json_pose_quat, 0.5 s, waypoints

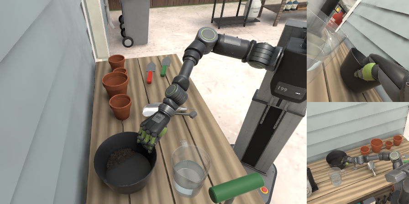R 627 -353 964, 40 0 -92, 91 -9 40, 0, tips 15 51 111, 24 69 113, 5 60 114, -11 61 110, -28 75 99. Camera 986 -88 1558, -62 -44 -65, -57 82 -2
{"arm": {"position": [0.627, -0.353, 0.964], "rotation": [0.138, 0.724, 0.659, 0.148], "gripper": 0.000, "thumb": [0.015, 0.051, 0.111], "index": [0.024, 0.069, 0.113], "middle": [0.005, 0.060, 0.114], "ring": [-0.011, 0.061, 0.110], "little": [-0.028, 0.075, 0.099]}}

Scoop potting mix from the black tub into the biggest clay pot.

{"arm": {"position": [0.627, -0.351, 0.954], "rotation": [0.148, 0.722, 0.662, 0.136], "thumb": [0.019, 0.075, 0.097], "index": [0.024, 0.062, 0.112], "middle": [0.005, 0.041, 0.104]}}
